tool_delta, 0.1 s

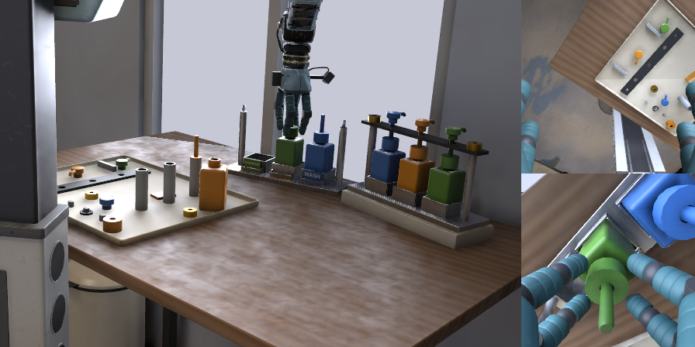R 89 353 1621, 0 100 0, 27 0 -96, 28, tips 18 -22 131, 19 22 131, -19 22 131, -19 -22 131. L -472 25 1593, 0 100 0, 100 0 -9, 112, tips 19 66 131, 19 -66 131, -19 -66 131, -19 66 131. Base. Camera 478, 2 28 96, 100 -6 0

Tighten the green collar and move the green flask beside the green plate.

R500500500500500422500t500499500i500500500m500500500r500500500 L500500500500500500500 B500500500
